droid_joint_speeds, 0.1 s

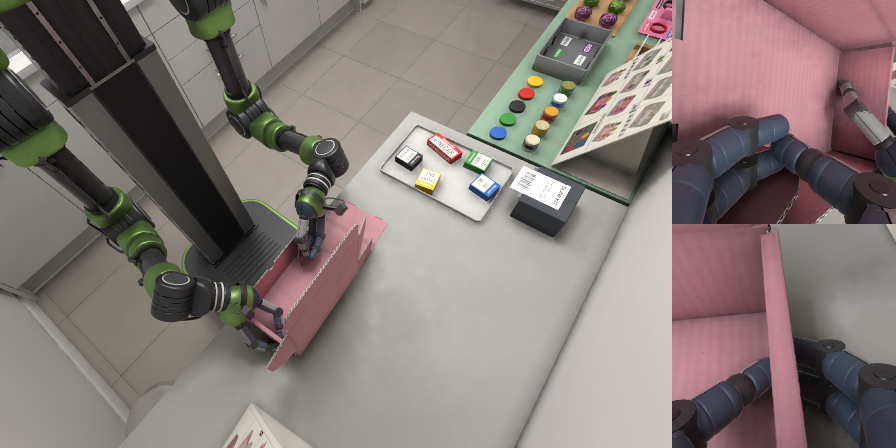R joints 6 -5 119 45 -80 68, 572 -183 23, 73 0 -68, 6 -100 5, 3, tips 0 -11 143, 12 9 147, -12 9 145. L joints -3 -7 114 85 -69 96, 501 4 56, 38 -70 -60, 6 -63 77, 0, tips 0 1 142, 12 -6 146, -12 -5 146. Torso joints 556. Base. Camera 850 -193 844, -38 33 -87, 76 64 -9

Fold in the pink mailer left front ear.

[0.00, 0.00, 0.00, 0.00, 0.00, 0.00, 1.00, 0.000, 0.000, 0.000, 0.000, 0.000, 0.000, 0.000, 0.000, 0.000, -0.02, -0.01, 0.01, -0.01, 0.02, 0.00, 1.00, 0.000, 0.000, 0.000, 0.000, 0.000, 0.000, 0.000, 0.000, 0.000, 0.000, 0.000, 0.000, 0.00]
